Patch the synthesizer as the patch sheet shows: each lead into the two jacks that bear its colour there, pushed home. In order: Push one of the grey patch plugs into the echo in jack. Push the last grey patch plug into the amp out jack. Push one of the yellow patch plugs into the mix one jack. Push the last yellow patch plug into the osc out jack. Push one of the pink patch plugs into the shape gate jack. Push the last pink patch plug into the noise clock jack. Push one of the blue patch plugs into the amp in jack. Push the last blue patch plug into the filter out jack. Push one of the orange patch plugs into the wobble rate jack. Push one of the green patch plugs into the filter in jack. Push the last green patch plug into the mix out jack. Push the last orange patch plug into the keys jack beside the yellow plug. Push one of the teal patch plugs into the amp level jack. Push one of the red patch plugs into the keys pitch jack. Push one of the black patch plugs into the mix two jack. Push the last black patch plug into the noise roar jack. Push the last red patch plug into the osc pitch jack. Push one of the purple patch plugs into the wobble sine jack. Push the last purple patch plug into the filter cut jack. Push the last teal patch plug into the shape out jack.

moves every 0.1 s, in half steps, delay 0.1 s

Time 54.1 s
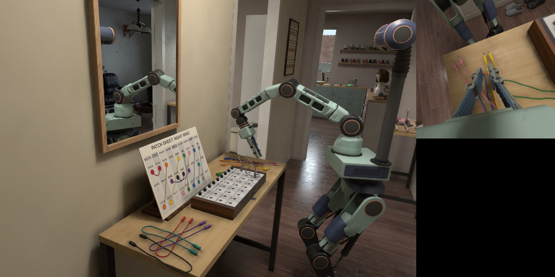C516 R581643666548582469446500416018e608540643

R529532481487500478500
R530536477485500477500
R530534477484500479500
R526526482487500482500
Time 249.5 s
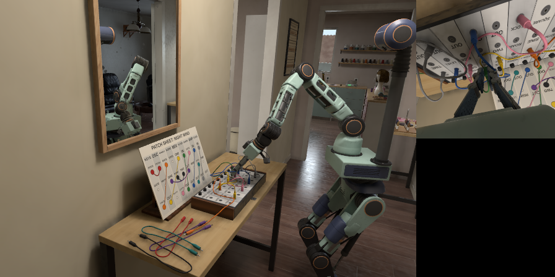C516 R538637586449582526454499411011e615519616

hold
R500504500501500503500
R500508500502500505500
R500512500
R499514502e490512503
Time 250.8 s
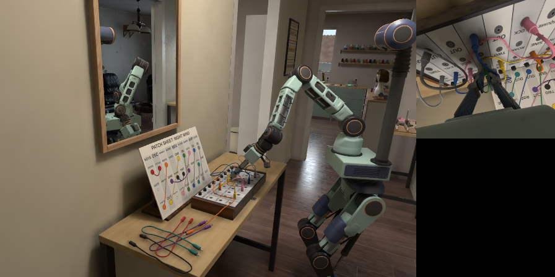C516 R538641587446580527454498411010e612522616

R500528500
R503528499
R503528499
hold
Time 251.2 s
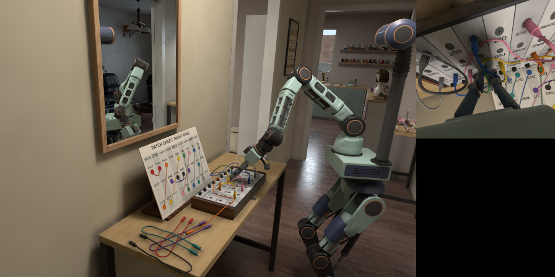C516 R538643587444579527454498411011e611523615

hold
hold
R500508500499500497500
R499498502500500500500
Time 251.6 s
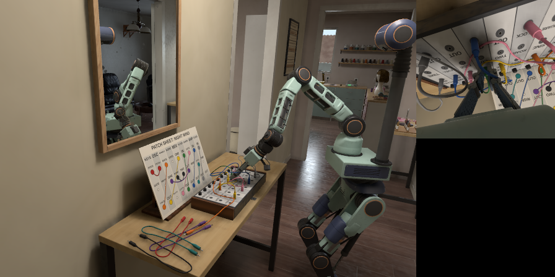C516 R538644586445579527454499411010e611523615

R499496502
hold
hold
R499496502501500503510
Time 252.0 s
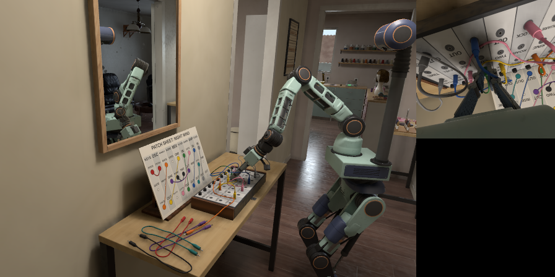C516 R538644586445579527454499411010e612523615

R499496502501500503508
hold
hold
hold
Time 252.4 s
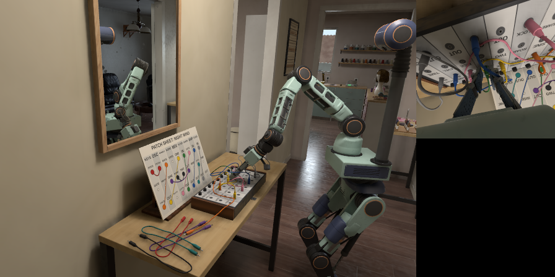C516 R538643587444578527454499411019e612523615

hold
R486480508500500500511
R473462513
R479468511
hold
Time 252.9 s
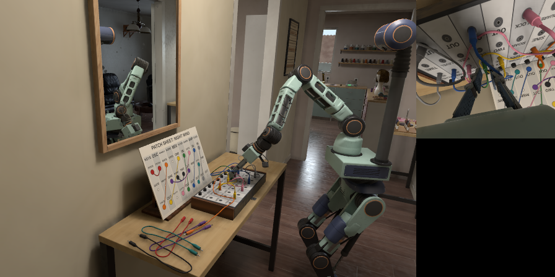C516 R534638589444578527454498411030e614520616

hold
hold
hold
hold
R500484500500500500494
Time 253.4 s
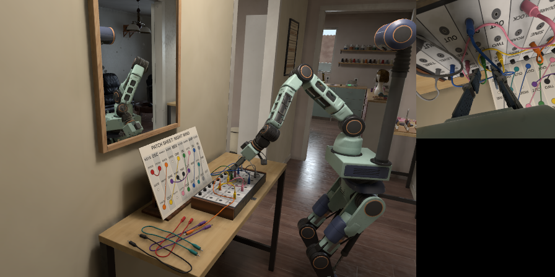C516 R534638589444579527454499411030e614520616

R500464500
R502438501
R505422504499498497500e543458516
R514412509497494490500e555452530
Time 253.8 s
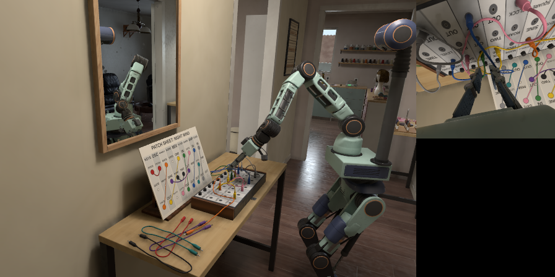C516 R534628589444579527455499411024e621513618

R526416516496488483500e566452536
R536422522493482478500e573454545
R545432532492480476500e569464554
R547442546491478473500
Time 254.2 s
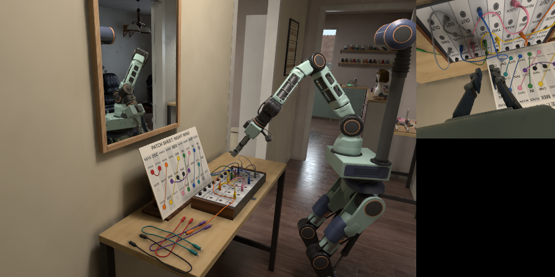C516 R541610593453586519464500407024e635504627

R545450556492478471500
R541462565492478471500
R539474573492478471500e526516572
R533490581494478470500e507530576
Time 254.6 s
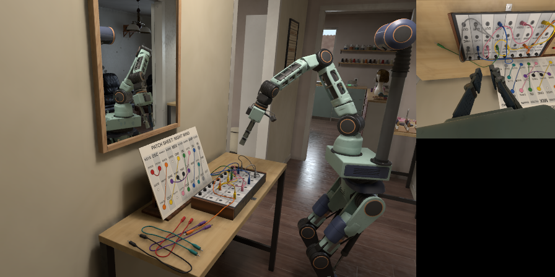C516 R550600605469595507480500402024e645503641

R525504585497478469500e491538567
R517518584499478470500e475546559
R511530583499478470500
R502544578501480470500
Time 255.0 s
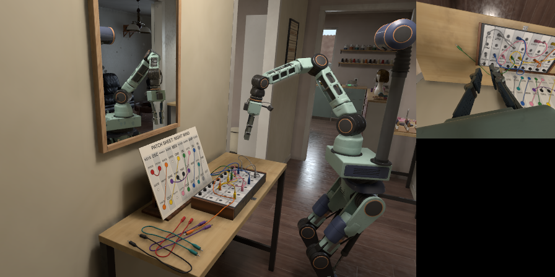C516 R555601623490599500497500400024e641513654

R495552573503480471500
R488560566504478472500
R483566560504478472500
R483568549505480476500e430578503
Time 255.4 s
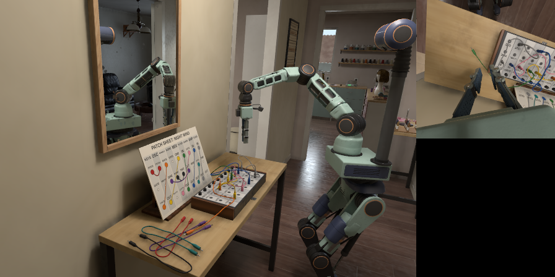C516 R553613638512599501513500401024e627527658

R484566541506484479500
R487550527505490487500
R491532512502494494500
R498516506503496499500
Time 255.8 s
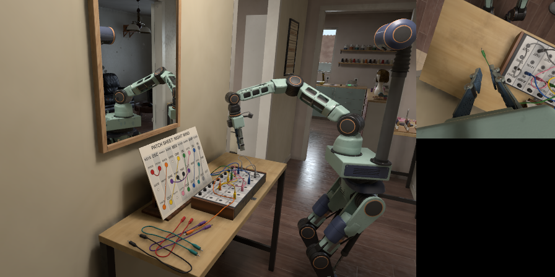C516 R550625646525597505523499403024e617539657

hold
hold
hold
hold
